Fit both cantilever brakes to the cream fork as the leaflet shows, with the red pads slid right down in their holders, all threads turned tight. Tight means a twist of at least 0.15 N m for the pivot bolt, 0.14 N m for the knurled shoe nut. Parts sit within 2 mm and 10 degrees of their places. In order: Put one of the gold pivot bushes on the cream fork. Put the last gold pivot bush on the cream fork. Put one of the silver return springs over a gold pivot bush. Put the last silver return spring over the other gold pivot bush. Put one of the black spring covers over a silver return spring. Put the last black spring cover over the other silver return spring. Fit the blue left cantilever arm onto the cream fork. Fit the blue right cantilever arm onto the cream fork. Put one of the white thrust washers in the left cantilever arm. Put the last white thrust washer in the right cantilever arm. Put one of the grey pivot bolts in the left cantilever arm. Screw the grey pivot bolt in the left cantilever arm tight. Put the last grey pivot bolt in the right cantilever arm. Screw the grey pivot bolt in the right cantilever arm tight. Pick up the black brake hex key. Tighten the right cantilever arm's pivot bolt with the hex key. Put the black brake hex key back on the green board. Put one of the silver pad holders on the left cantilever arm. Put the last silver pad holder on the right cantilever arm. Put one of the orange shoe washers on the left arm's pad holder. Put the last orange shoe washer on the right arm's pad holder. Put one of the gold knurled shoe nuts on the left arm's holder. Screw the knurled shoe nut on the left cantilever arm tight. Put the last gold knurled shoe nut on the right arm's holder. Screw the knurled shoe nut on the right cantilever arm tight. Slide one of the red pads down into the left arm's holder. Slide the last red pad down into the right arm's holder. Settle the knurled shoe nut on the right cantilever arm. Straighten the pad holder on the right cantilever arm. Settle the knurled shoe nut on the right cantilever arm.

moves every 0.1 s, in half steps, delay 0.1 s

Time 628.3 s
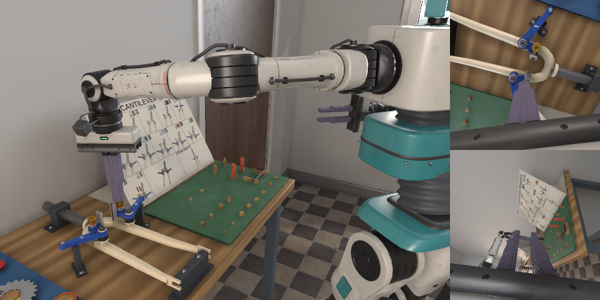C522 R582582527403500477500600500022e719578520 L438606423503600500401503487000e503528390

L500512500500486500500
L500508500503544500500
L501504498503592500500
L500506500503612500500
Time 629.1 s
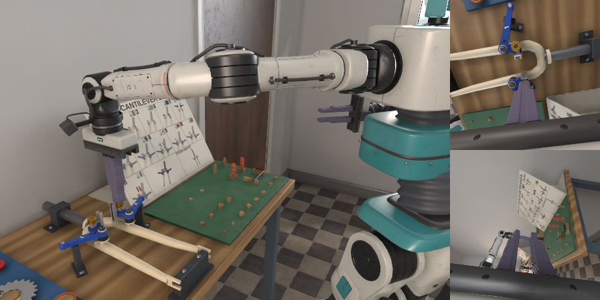C522 R582582527403500477500600500022e719578520 L438607423503600500431502572000e503528390

L497504500504616501500
L499504502504618501500
L499506502504618501500
L499506502504616501500
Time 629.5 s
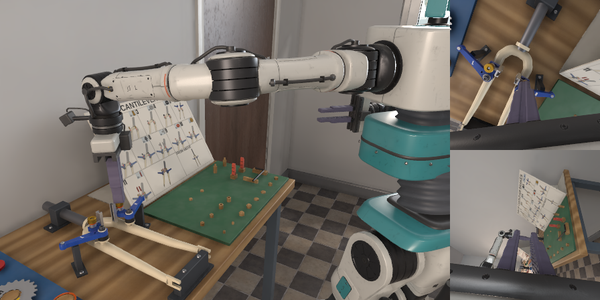C522 R582582527403500477500600500022e719578520 L438607422503600500500500600000e503528390

L499506502504616501500
L498506503504616501500e498506499
L499504504504616501500
L499504504504618501500
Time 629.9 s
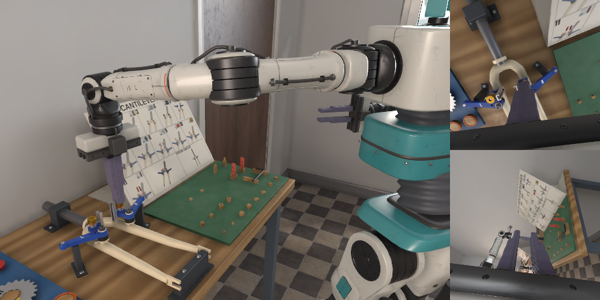C522 R582582527403500477500600500022e719578520 L438607422503600500576497564000e503529390

L500506503504618501500
L500506503504616501500
L500504503504616501500e498506499
L500506503503618500500
